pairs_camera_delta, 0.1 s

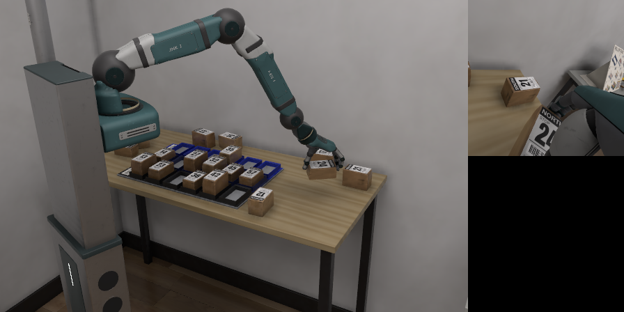R 303 34 1687, 4 81 58, 100 -5 0, 94, tips 16 -12 123, 20 98 126, 4 96 125. Base. Camera 851, -3 -91 -40

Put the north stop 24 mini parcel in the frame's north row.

position x=-51 y=-19 z=+43 rotation rx=-1.1 ry=-5.7 rz=-1.8 grip=-15 thumb thumb_x=-1 thumb_y=+14 thumb_z=+3 index index_x=+0 index_y=-5 index_z=+1 middle middle_x=+1 middle_y=-11 middle_z=+0 | base forward=+0 left=+0 turn_left=+0.0
